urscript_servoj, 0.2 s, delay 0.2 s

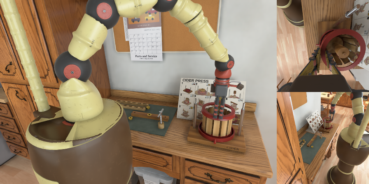R joints 42 38 32 71 1 40 -141, 522 -443 200, 0 1 -100, 99 15 0, 17. Torso joints 415. Base. Camera -343 -541 699, 76 52 -39, 53 -84 -9
servoj([0.7384, 0.6549, 0.5603, 1.2325, 0.0117, 0.6925, -2.4653])
rq_move(223)
set_torso([0.415])
set_base([0.000, 0.000, 0.0000])

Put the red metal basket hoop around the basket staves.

servoj([0.7394, 0.6624, 0.5692, 1.2326, 0.0179, 0.6664, -2.4717])
rq_move(239)
set_base([0.000, 0.000, 0.0001])
